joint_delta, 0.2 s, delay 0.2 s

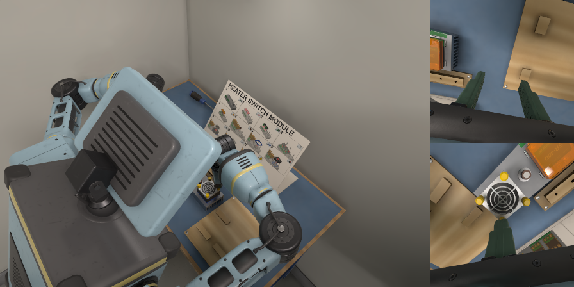R joints 124 11 -95 93 -83 86 -67, 468 12 105, 2 0 -100, 52 85 1, 0. L joints 113 69 -78 114 93 -99 45, 445 355 127, 1 -1 -100, 2 100 -1, 55. Torso joints 416. Base. Camera 90 -377 973, 43 48 -76, 77 -64 4

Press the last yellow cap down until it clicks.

R492500494501492493501500 B500500500
